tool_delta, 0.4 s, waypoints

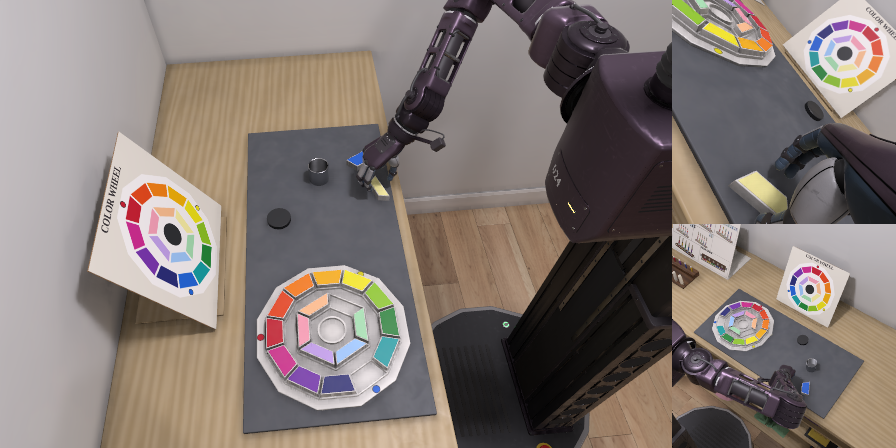R 82 847 734, 0 100 0, -90 0 -43, 41, tips 12 12 105, 20 66 106, 5 66 105, -9 34 55, -18 33 50. Base. Camera 893, -1 81 59, 100 2 0

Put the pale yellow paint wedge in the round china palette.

R500502500500500500499t500500500i500500500m500501500l500500500 B500500500
